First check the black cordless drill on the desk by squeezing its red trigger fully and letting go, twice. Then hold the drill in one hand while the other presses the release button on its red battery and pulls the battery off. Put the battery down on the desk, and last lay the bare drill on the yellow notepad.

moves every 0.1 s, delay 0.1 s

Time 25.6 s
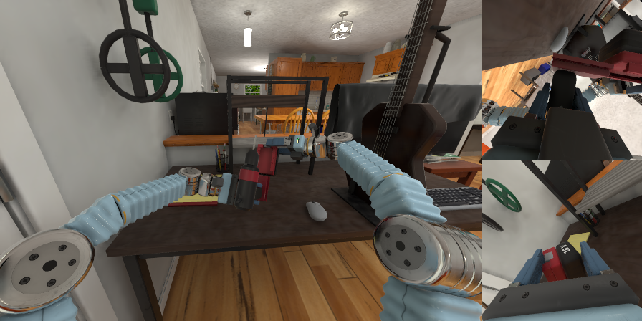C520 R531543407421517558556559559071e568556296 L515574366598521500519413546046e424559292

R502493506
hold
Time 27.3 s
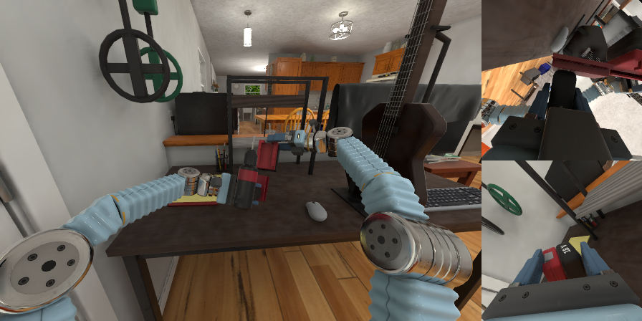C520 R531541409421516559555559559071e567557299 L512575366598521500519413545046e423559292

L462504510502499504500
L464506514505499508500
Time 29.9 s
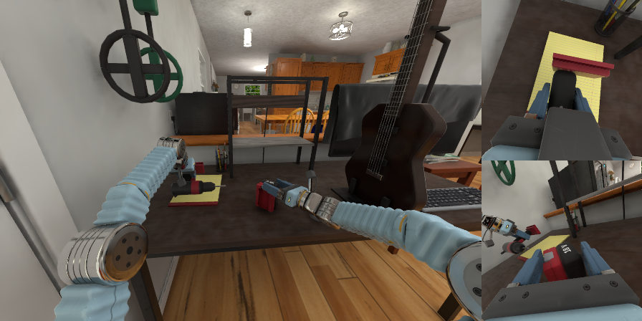C520 R529580393436501577576515563094e575548274 L439586419494577564600501508046e439567305

L498516512
L499512508
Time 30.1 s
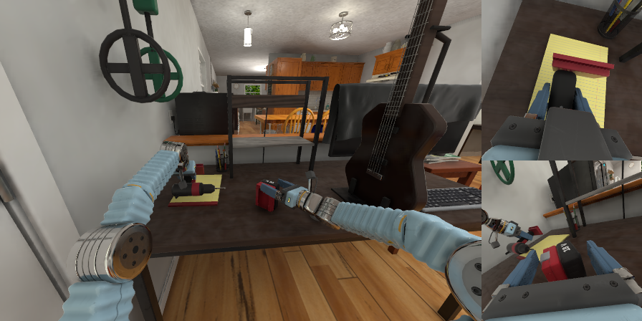C520 R529580393436501577576515563094e575548274 L439591422494576564600501509046e439569308

L500504503
hold
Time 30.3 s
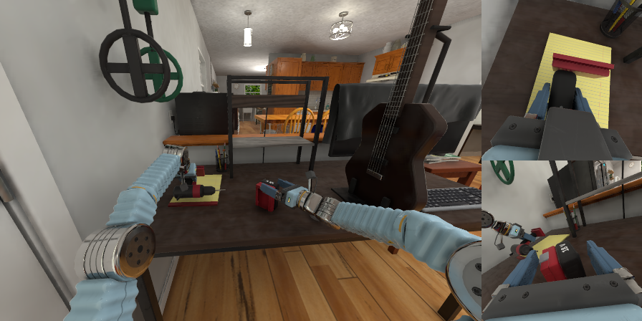C520 R529580393436501577576515563094e575548274 L438592424494576564600501508046e440571309

hold
L500497496
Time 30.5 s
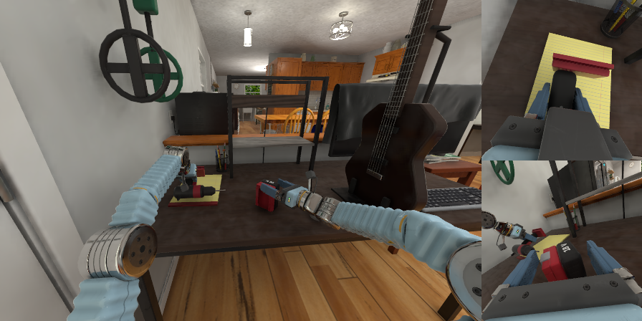C520 R529580393436501577576515563094e575548274 L438593424494576564600501508046e440571309

L500497496498500499500
hold
hold
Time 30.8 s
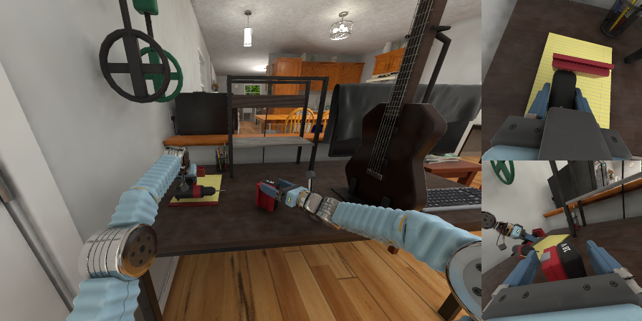C520 R529580393436501577576515563094e575548274 L438593424494577564600501508046e440572310

hold
hold
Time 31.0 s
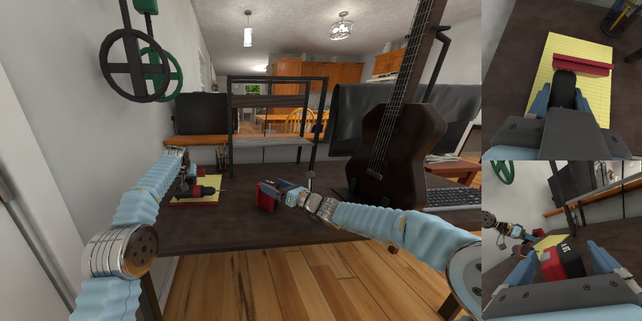C520 R529580393436501577576515563094e575548274 L438593424494577564600501508046e440572310

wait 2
L500497495
hold
L500496496499500498500
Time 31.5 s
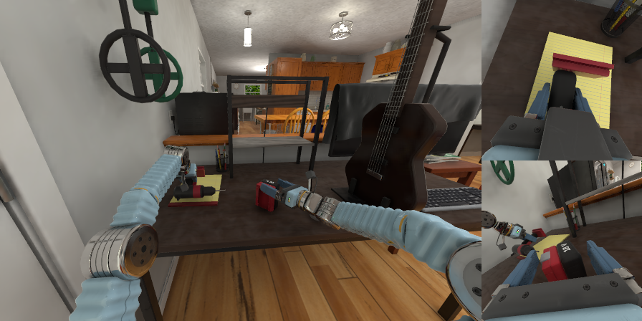C520 R529580393436501577576515563094e575548274 L438593424494577564600501508046e440571309

hold
hold
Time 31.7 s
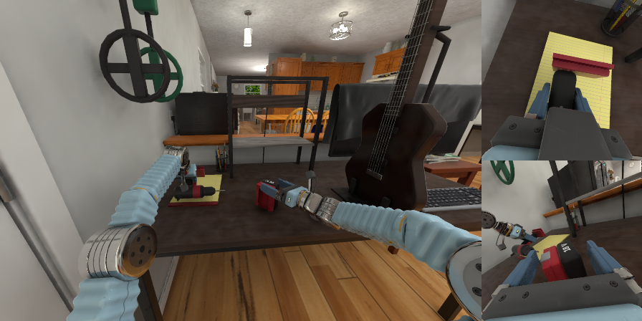C520 R529580393436501577576515563094e575548274 L438593424494577564600500508046e439571310

R502498496 L500499498499501499500
R505497493 L499501500499502499500
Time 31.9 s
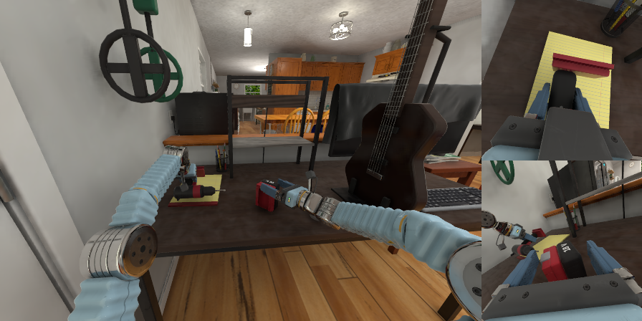C520 R529580393436501577576515563094e575548274 L438593424495577564600500508046e439572310

R510496487 L496505504500504499500
R514495482 L495507506500506499500
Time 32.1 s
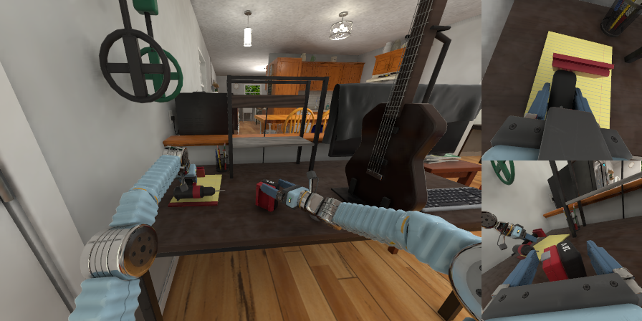C520 R531580392436501577576515563094e576548272 L438594425496577564600500507046e439573311

R517491477 L495509506500505499500
R519488476 L497509504500504499500
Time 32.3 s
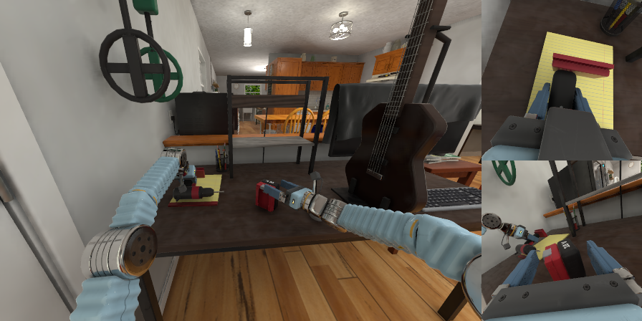C520 R534579387436501577576515563094e576547267 L437597427499577564600500501046e437575312

R520480475 L499507501
R520473475 L499505499
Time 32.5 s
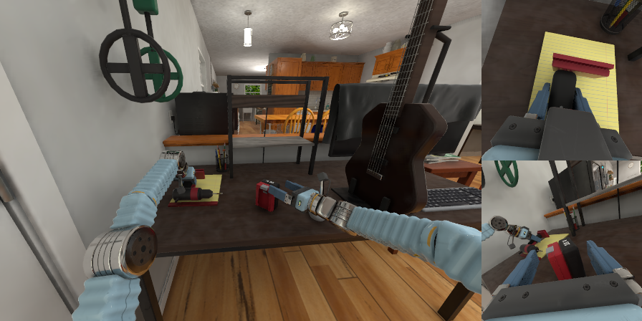C520 R537577384436501577576515563094e577547262 L437599428500576565600500500046e437576313

R519467477 L499505500
R517467480 L499508501
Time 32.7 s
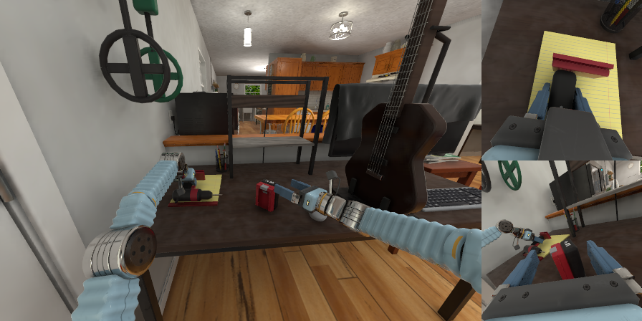C520 R542570378436501577576515563094e577546256 L436599428500577564600500500046e437577314

R513474484 L500510503
R508482489 L500512503
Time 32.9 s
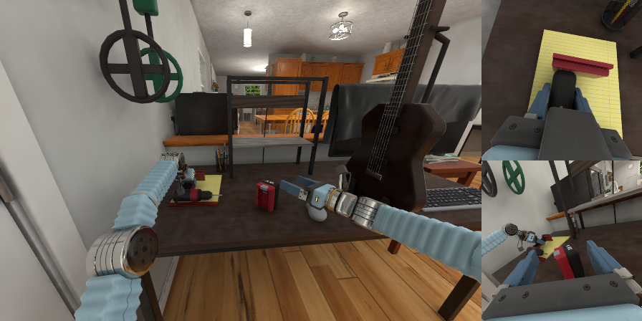C520 R545564375436501577576515563094e577546251 L436601429500577563600500500046e437578315

R503490494 L500509503
L500506502
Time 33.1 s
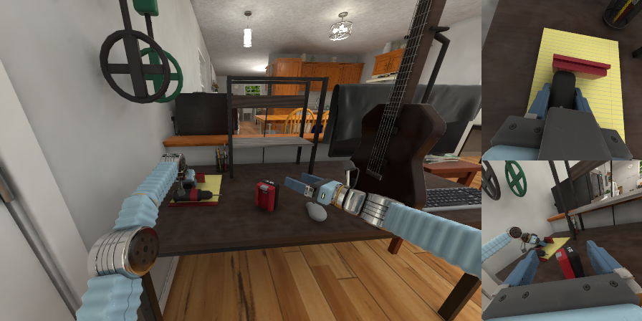C520 R546563374436501577576515563094e577546250 L436602429500577563600500500046e437578315

hold
hold
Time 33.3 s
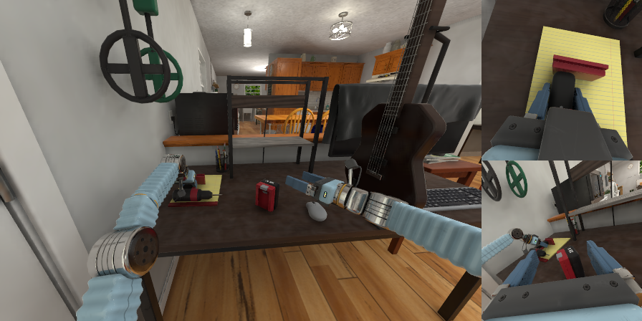C520 R546562373436501577576515563094e577546250 L436602429500577563600500500046e437578315

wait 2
R500498500
hold
